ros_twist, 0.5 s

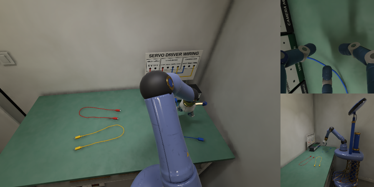R 526 -232 99, 35 -29 -89, -66 61 -45, 43, tips 0 -30 147, 25 15 146, -25 15 146. Base. Camera 23 141 752, 73 -9 -68, -12 -99 0

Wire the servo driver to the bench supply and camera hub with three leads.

twist: {linear: {x: -0.157, y: -0.020, z: -0.012}, angular: {x: 0.00, y: 0.00, z: -1.10}}
gripper: {position: 0.043}
thumb: {thumb_x: 0.000, thumb_y: 0.000, thumb_z: 0.000}
index: {index_x: 0.000, index_y: 0.000, index_z: 0.000}
middle: {middle_x: 0.000, middle_y: 0.000, middle_z: 0.000}
cmd_vel: {linear: {x: 0.000, y: 0.000}, angular: {z: 0.000}}
